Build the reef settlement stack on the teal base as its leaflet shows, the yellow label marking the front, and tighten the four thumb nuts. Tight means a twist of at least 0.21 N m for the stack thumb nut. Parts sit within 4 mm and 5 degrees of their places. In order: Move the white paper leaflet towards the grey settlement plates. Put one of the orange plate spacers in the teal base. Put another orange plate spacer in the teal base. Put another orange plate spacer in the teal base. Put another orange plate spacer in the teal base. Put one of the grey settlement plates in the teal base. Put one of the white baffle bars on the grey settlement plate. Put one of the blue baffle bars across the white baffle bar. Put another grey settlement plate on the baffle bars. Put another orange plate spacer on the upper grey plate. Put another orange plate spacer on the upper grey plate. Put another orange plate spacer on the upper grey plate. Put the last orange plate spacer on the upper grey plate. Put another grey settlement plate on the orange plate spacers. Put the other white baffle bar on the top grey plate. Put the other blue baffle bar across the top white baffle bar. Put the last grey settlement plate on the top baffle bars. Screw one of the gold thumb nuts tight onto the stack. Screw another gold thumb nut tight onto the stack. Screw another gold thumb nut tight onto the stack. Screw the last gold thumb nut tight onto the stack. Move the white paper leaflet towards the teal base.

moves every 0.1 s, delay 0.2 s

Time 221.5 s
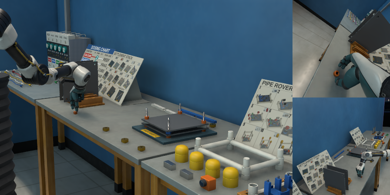C513 R401649823500600500462500592036t514521625i524572626m507573626r490540566l478539560e372584737

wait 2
Rt501500500
hold
R499499500
Rm500500499
hold
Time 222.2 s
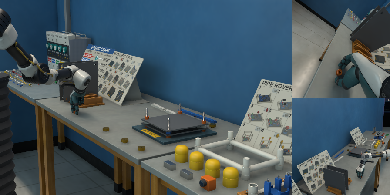C513 R401651823500600500462500592036t515521624i524572626m507572626r490540566l478539560e372584737

hold
Rt500506500i500495500m500496501
hold
Ri500494500m500496501
Rt500506500i500494500m500494500
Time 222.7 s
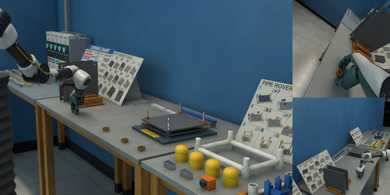C513 R401651823500600500462500592033t515522625i524570626m506571625r490540566l478539560e372584737

Rt500505500i500494500m500494500
Rt500505500i500494500m500494500
Rt500506500i500494500m500494500
Rt500506500i500494500m500494500
